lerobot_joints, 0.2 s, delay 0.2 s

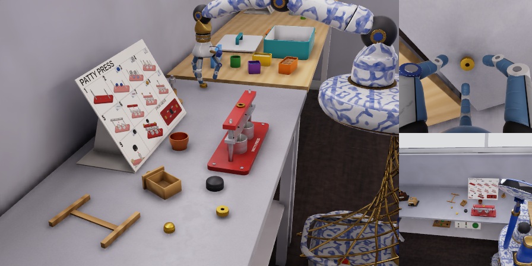R joints 3 67 -11 45 11 70 -41, 692 -75 44, 0 1 -100, 87 49 0, 67, tips 0 -42 147, 36 21 146, -36 21 146. Torso joints 576. Base. Camera 141 1596 669, 29 -85 -45, -95 -31 -3
{"j1.pos": 3.1, "j2.pos": 66.7, "j3.pos": -10.8, "j4.pos": 44.6, "j5.pos": 11.3, "j6.pos": 69.8, "j7.pos": -40.8, "grip.pos": 47, "thumb_x.pos": 0.0, "thumb_y.pos": -42.1, "thumb_z.pos": 146.6, "index_x.pos": 35.8, "index_y.pos": 21.0, "index_z.pos": 146.4, "middle_x.pos": -35.9, "middle_y.pos": 21.0, "middle_z.pos": 146.3, "t1.pos": 575.9, "forward.pos": 0.0, "left.pos": 0.0, "turn_left.pos": 0.0}

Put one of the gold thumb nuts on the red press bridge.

{"j1.pos": 2.9, "j2.pos": 67.1, "j3.pos": -10.8, "j4.pos": 44.5, "j5.pos": 11.3, "j6.pos": 69.4, "j7.pos": -40.6, "grip.pos": 46, "thumb_x.pos": 0.0, "thumb_y.pos": -39.0, "thumb_z.pos": 146.5, "index_x.pos": 34.0, "index_y.pos": 19.5, "index_z.pos": 146.4, "middle_x.pos": -34.0, "middle_y.pos": 19.5, "middle_z.pos": 146.3, "t1.pos": 575.8, "forward.pos": 0.0, "left.pos": -0.1, "turn_left.pos": 0.0}
